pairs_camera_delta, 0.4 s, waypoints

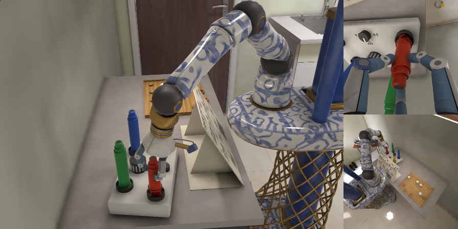R -50 157 895, -16 77 62, -64 41 -66, 29, tips 0 -20 145, 20 12 146, -20 12 145. Base. Camera 1552, -3 -86 -51

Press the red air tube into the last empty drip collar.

position x=+1 y=+22 z=+14 rotation rx=-0.6 ry=+0.0 rz=-0.1 grip=-15 thumb thumb_x=+0 thumb_y=+28 thumb_z=-16 index index_x=-35 index_y=-21 index_z=-27 middle middle_x=+35 middle_y=-21 middle_z=-27 | base forward=+0 left=+0 turn_left=+0.0
